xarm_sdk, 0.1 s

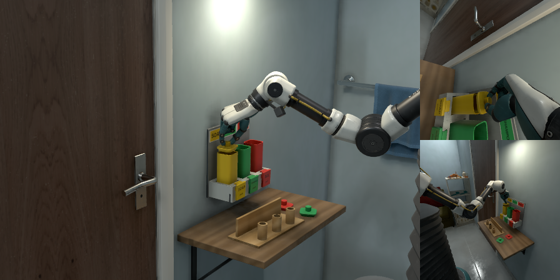R 632 -381 251, 23 -31 -92, 91 41 8, 2, tips 13 38 122, 16 64 125, 6 45 63, -10 43 56, -22 41 51. Base. Camera 523 1442 753, 9 -96 -26, -100 -9 1
arm.set_servo_cartesian([631.5, -381.2, 250.6, 174.8, 22.0, 112.4])
arm.set_gripper_position(18)
arm.move_thumb(12.7, 37.7, 122.3)
arm.move_index(15.8, 64.4, 125.2)
arm.move_middle(6.4, 45.0, 62.8)
arm.move_ring(-10.5, 42.6, 56.0)
arm.move_little(-21.9, 41.4, 51.4)
base.move(0.0, 0.0, 0.0)

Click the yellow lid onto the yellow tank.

arm.set_servo_cartesian([631.1, -381.4, 249.1, 174.0, 21.8, 111.8])
arm.set_gripper_position(0)
arm.move_thumb(20.7, 75.6, 99.8)
arm.move_index(24.4, 19.2, 99.1)
arm.move_ring(-10.2, 42.5, 56.0)
arm.move_little(-21.3, 41.0, 51.7)
base.move(0.1, -0.1, 0.0)
